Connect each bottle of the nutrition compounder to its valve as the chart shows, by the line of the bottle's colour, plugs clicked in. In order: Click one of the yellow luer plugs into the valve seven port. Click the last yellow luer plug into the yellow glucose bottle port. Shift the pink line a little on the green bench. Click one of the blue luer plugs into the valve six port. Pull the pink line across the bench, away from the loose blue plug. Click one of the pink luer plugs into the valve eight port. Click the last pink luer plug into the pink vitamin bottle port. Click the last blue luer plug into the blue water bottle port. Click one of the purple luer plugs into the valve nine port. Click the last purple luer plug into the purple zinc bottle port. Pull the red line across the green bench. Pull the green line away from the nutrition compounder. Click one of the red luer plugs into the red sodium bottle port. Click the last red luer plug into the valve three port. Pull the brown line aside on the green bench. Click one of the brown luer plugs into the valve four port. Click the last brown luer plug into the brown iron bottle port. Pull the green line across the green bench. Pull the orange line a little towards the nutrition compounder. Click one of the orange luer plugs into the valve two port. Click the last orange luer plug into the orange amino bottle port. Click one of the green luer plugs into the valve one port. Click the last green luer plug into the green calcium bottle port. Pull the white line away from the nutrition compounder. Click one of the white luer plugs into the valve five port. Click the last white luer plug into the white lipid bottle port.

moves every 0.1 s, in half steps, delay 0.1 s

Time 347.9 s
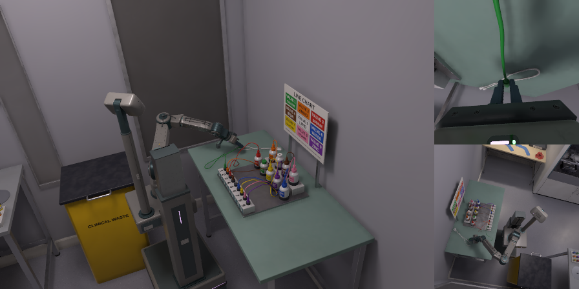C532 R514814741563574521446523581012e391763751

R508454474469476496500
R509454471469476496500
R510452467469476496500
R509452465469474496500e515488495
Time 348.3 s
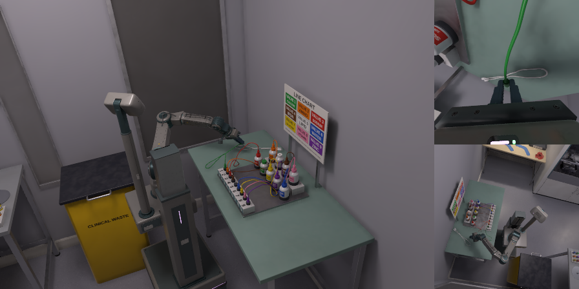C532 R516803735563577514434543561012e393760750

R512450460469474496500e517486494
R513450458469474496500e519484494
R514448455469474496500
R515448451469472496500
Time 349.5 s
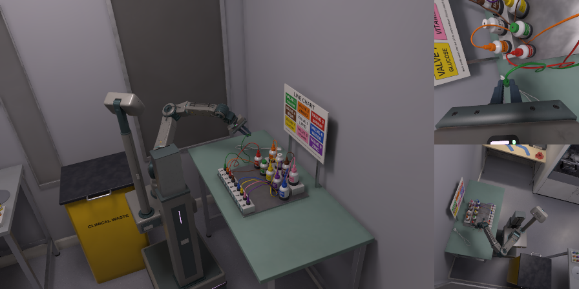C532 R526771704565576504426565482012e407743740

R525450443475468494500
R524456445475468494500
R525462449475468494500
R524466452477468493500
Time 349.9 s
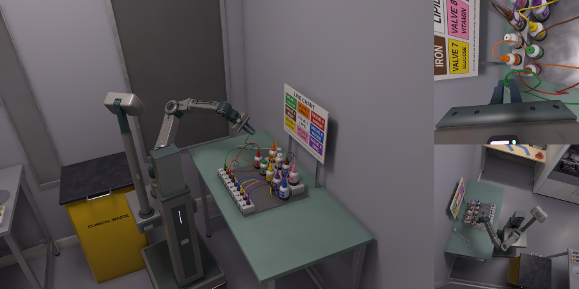C532 R531762692567574505436562454012e414734733

R523472456477468493500e526472466
R523480461477468493500e525478468
R523486467477468493500e523480469
R521492470477468493500
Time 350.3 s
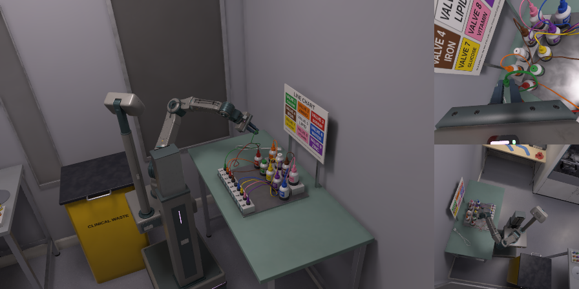C532 R536756683569571509454553429012e421727723

R518500473477468493500
R518508477477468493500
R516514480477468493500
R515522482475468494500e519492481
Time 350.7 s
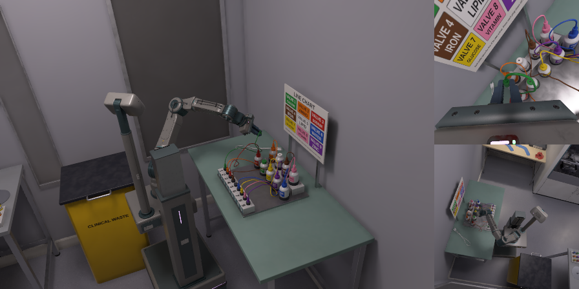C532 R540757678570570513473543414012e423724718

R514528485477468493500e520496485
R511536488477466493500e520498485
R509544490477466493500
R508550491475468494500
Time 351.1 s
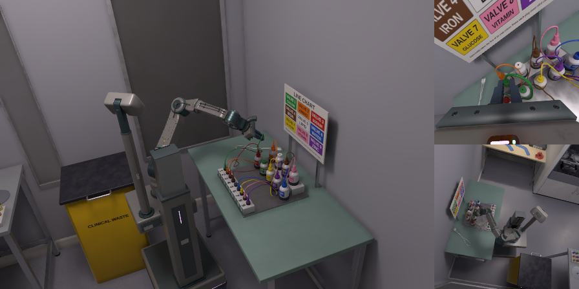C532 R542763675570570518496528404012e427723715

R506556494477468495500
R504562494477468495500e525508492
R505568496477468495500e528514497
R502570499477470495500e527516499
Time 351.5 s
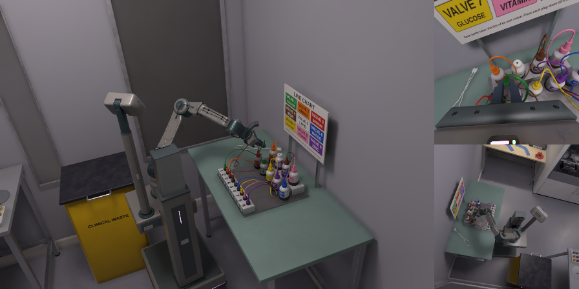C532 R544775674568570522520511403012e432723712

R501568497482474496500e525516500
R499558498490484497500e520516502
R500546500
R498526501
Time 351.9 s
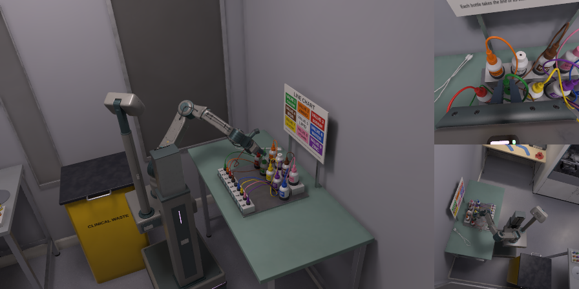C532 R544789674566571525534501406012e437726712

hold
hold
R500498500498500501500
hold
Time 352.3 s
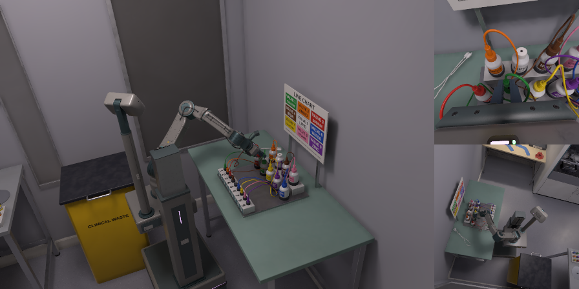C532 R544791673566571525534501406012e438727712

hold
R500500500
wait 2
R499506496
R496510493
R496514493
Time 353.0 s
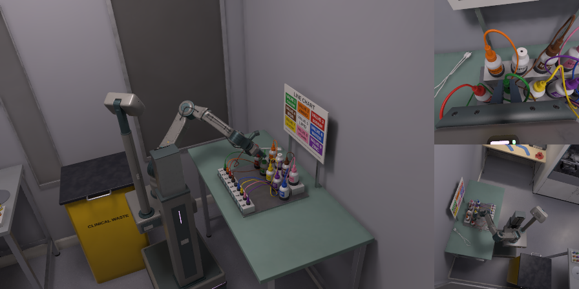C532 R544792673566571524534500406012e438728712

R499514496
R499520498
R500522500
R500518500
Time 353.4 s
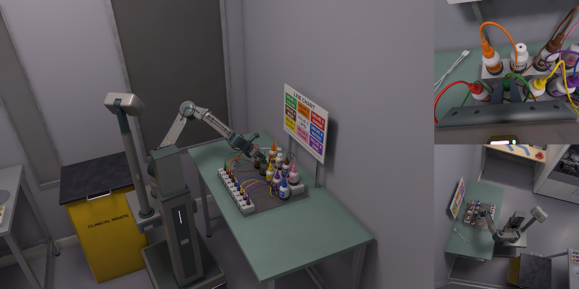C532 R543794672566571524534500406012e439728712

hold
hold
hold
R500522500
R498530501
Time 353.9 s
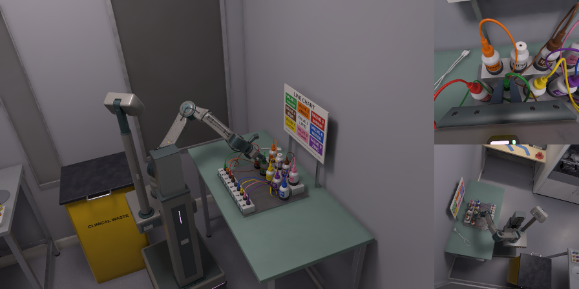C532 R543795672567570525534500406012e439728712

hold
R498522501
hold
hold
R500510500
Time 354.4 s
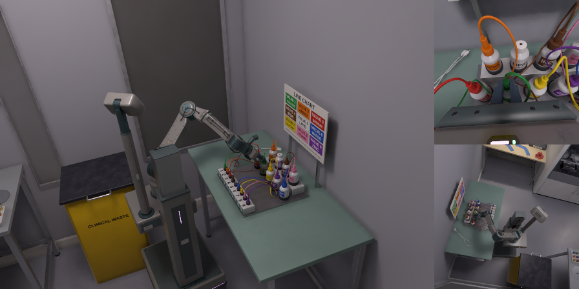C532 R543796672568569525535500406012e439728712

R500500500
R500498500
hold
R498498501500500500500
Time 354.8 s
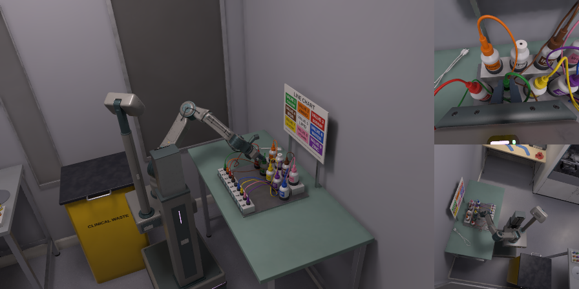C532 R544796672566571524534500406012e439728712

hold
R497498499500500500516
Re501504504
hold
hold
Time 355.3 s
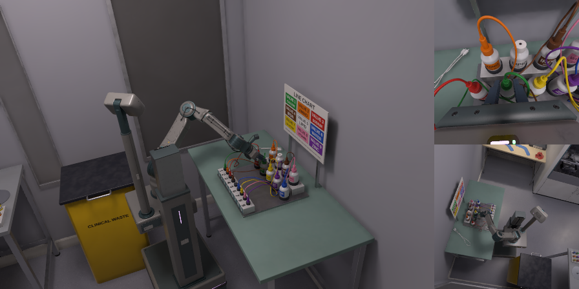C532 R543796672566571524534500406028e439728712

R500500500
R493492498
R481480494
R466464488
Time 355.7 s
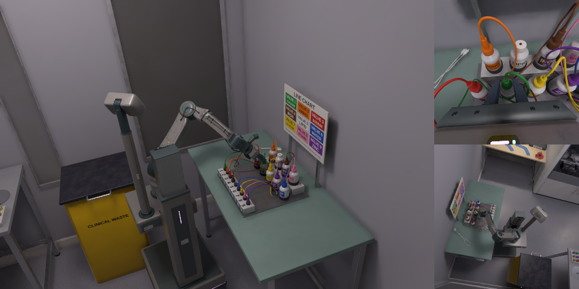C532 R542795672566571524534500406028e439728712

R456452483501500502489
R460448488494498513500e466476499
R468448494487496523500e480494509
R477452499481496530500
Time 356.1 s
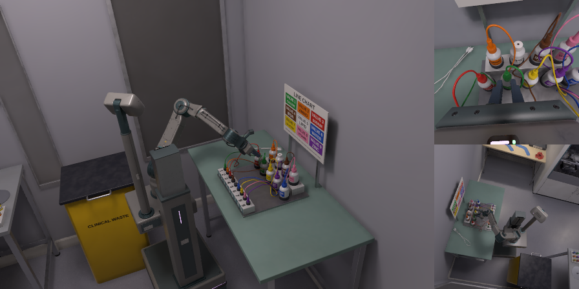C532 R534784669560577522536499407017e431722712

R477456501477494533500
R478458503478492535500
R481460506478490535500
R482460508479488532500e524516502
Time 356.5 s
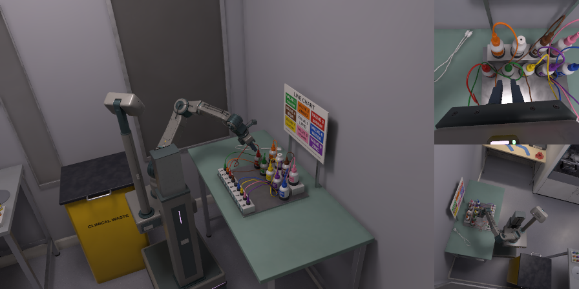C532 R529776670542590513540494409017e431724713

R479462511479486530500
R477464514479482530500
R478464516481480530500
R476466517482478527500
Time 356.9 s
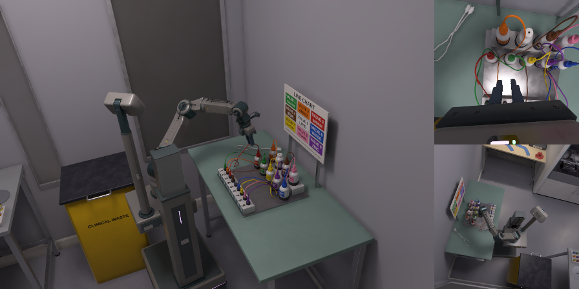C532 R524767673518598500554490416017e437726712

R474468517481474525500
R474470522482472523500e507508502
R475470521482470521500
R475474521483468518500
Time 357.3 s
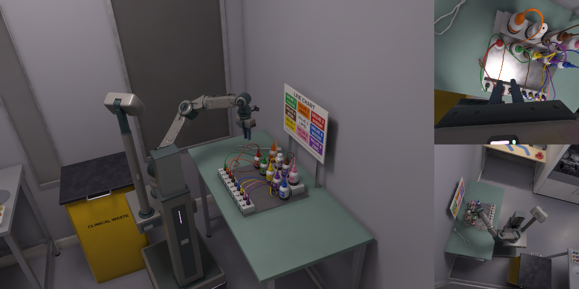C532 R520761676504599490568490427017e438727712

R474478524484466516500
R472482524484466514500
R473484526485466511500
R477486527484464510500e472500522
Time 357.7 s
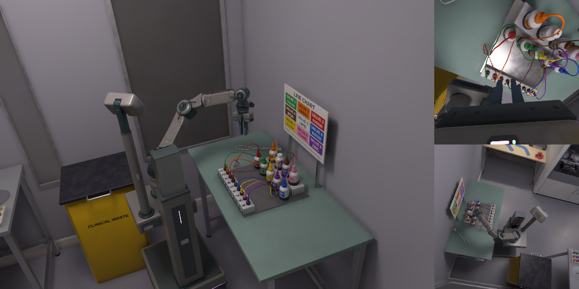C532 R514756682496597477586491450017e434726714

R477488527486462509500e468500524
R478494529485462507500e464500525
R479496526487464504500
R480498528487464504500
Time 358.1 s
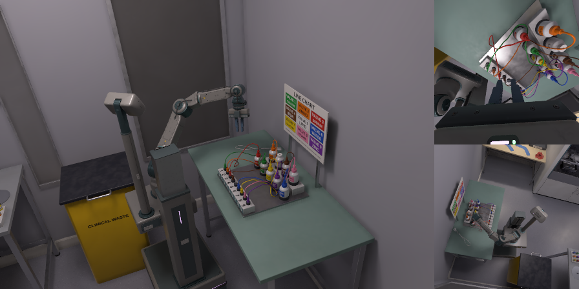C532 R510755687499594467596492472017e428726718

R482500529486462503500
R485502530486462503500
R486504532485462501500e451502525
R487508532485462501500
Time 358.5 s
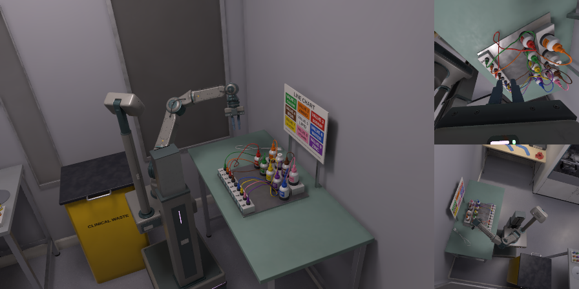C532 R506755693507591459600492500017e418725722

R488510534485462501500
R490512533485464501500
R494514534485464499500
R496518537485462499500
